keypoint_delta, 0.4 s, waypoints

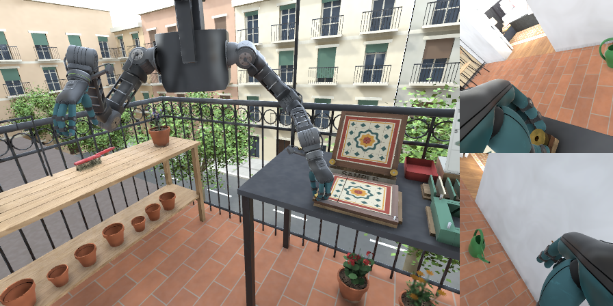R -460 159 693, 0 100 0, -8 0 -100, 96, tips 15 -12 123, 21 106 124, 4 106 125, -13 107 122. L 307 489 760, 1 100 0, -26 0 96, 18, tips 15 -28 124, 23 -60 125, 6 -62 125, -10 -43 55. Base. Camera 533, -2 36 93, 100 6 0

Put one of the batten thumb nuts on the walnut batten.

R499500500500499499500499499 L500502501513501485480501515t500485496i499506498m500506498r500500500 B500500500
